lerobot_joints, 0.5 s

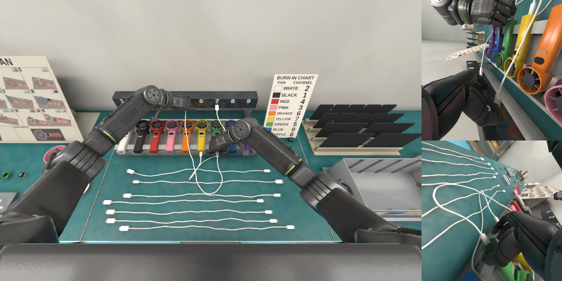R joints 33 20 -48 80 65 -65 -69, 492 -27 60, 18 1 -98, -15 99 -2, 13, tips 13 21 90, 15 57 92, 5 37 63, -8 34 54, -19 33 49. L joints 50 26 -51 65 81 -45 -99, 668 111 154, 65 -5 -75, 12 99 4, 14, tips 14 -20 90, 15 -58 92, 6 -36 62, -8 -34 55, -17 -33 50. Torso joints 817. Base. Head 0 56. Camera 126 0 695, 56 0 -83, 0 -100 0
{"right_j1.pos": 32.8, "right_j2.pos": 20.0, "right_j3.pos": -48.3, "right_j4.pos": 80.4, "right_j5.pos": 64.6, "right_j6.pos": -65.2, "right_j7.pos": -69.1, "right_grip.pos": 16, "right_thumb_x.pos": 12.9, "right_thumb_y.pos": 21.5, "right_thumb_z.pos": 90.4, "right_index_x.pos": 14.6, "right_index_y.pos": 56.6, "right_index_z.pos": 91.5, "right_middle_x.pos": 5.4, "right_middle_y.pos": 36.9, "right_middle_z.pos": 63.0, "right_ring_x.pos": -8.2, "right_ring_y.pos": 34.0, "right_ring_z.pos": 54.4, "right_little_x.pos": -18.5, "right_little_y.pos": 33.4, "right_little_z.pos": 49.1, "left_j1.pos": 49.6, "left_j2.pos": 25.8, "left_j3.pos": -51.2, "left_j4.pos": 64.5, "left_j5.pos": 81.5, "left_j6.pos": -45.4, "left_j7.pos": -98.6, "left_grip.pos": 18, "left_thumb_x.pos": 14.5, "left_thumb_y.pos": -20.4, "left_thumb_z.pos": 90.4, "left_index_x.pos": 14.5, "left_index_y.pos": -58.0, "left_index_z.pos": 91.8, "left_middle_x.pos": 5.5, "left_middle_y.pos": -36.4, "left_middle_z.pos": 61.9, "left_ring_x.pos": -8.3, "left_ring_y.pos": -33.9, "left_ring_z.pos": 55.4, "left_little_x.pos": -17.5, "left_little_y.pos": -33.1, "left_little_z.pos": 50.0, "t1.pos": 817.4, "forward.pos": 0.0, "left.pos": 0.0, "turn_left.pos": 0.0, "pan.pos": 0.0, "tilt.pos": 55.9}

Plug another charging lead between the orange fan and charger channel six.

{"right_j1.pos": 23.6, "right_j2.pos": 30.0, "right_j3.pos": -44.0, "right_j4.pos": 102.3, "right_j5.pos": 54.1, "right_j6.pos": -64.2, "right_j7.pos": -45.4, "right_grip.pos": 15, "right_thumb_x.pos": 13.9, "right_thumb_y.pos": 22.3, "right_thumb_z.pos": 90.4, "right_index_x.pos": 14.6, "right_index_y.pos": 55.9, "right_index_z.pos": 91.4, "right_middle_x.pos": 5.4, "right_middle_y.pos": 36.9, "right_middle_z.pos": 62.0, "right_ring_x.pos": -8.2, "right_ring_y.pos": 34.0, "right_ring_z.pos": 55.2, "right_little_x.pos": -17.5, "right_little_y.pos": 32.4, "right_little_z.pos": 50.0, "left_j1.pos": 36.3, "left_j2.pos": 40.5, "left_j3.pos": -49.6, "left_j4.pos": 95.8, "left_j5.pos": 50.1, "left_j6.pos": -40.6, "left_j7.pos": -54.9, "left_grip.pos": 18, "left_thumb_x.pos": 14.5, "left_thumb_y.pos": -20.4, "left_thumb_z.pos": 91.2, "left_index_x.pos": 14.5, "left_index_y.pos": -58.1, "left_index_z.pos": 91.8, "left_middle_x.pos": 5.6, "left_middle_y.pos": -36.4, "left_middle_z.pos": 62.0, "left_ring_x.pos": -8.4, "left_ring_y.pos": -33.9, "left_ring_z.pos": 54.9, "left_little_x.pos": -17.2, "left_little_y.pos": -33.2, "left_little_z.pos": 50.2, "t1.pos": 817.3, "forward.pos": 0.1, "left.pos": 0.0, "turn_left.pos": 0.0, "pan.pos": 0.0, "tilt.pos": 55.9}
